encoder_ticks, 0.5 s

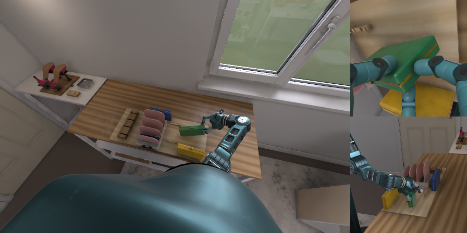R joints 15 30 65 63 -92 120, 532 47 876, -16 48 -86, -55 -77 -33, 26, tips 0 -25 151, 14 8 148, -20 12 151. Torso joints 705. Base. Camera 95 32 1593, 50 26 -83, 45 -89 0
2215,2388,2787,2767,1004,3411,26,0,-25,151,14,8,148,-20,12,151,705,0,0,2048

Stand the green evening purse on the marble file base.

2120,2234,3101,2702,1128,3681,10,0,-9,144,4,0,142,-1,-1,140,705,0,0,2048
